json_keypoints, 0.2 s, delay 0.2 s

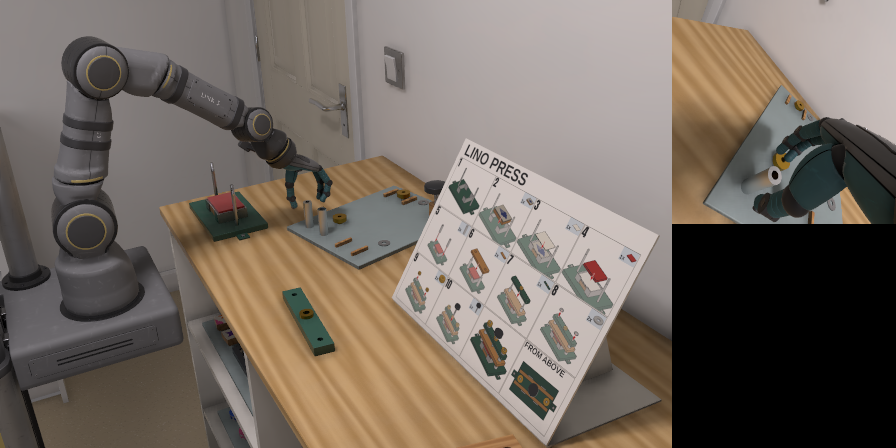R 498 74 1018, 0 0 -100, 100 8 0, 48, tips 13 9 105, 20 69 105, 5 70 106. Base. Camera -3 -1289 1652, 34 83 -43, 91 -41 -7
{"arm": {"points": [497.3, 74.0, 1138.0, 463.8, 71.1, 1017.9, 531.6, 76.7, 1018.1], "thumb": [12.5, 8.8, 104.5], "index": [19.7, 69.0, 105.3], "middle": [5.4, 69.9, 105.6]}, "base": [0.0, 0.0, 0.000]}

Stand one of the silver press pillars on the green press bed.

{"arm": {"points": [498.8, 74.0, 1121.0, 470.3, 71.5, 1001.2, 525.9, 76.1, 1000.8], "thumb": [12.5, 14.1, 104.6], "index": [19.7, 63.5, 105.3], "middle": [5.4, 64.1, 105.0]}, "base": [-0.1, -0.1, 0.000]}
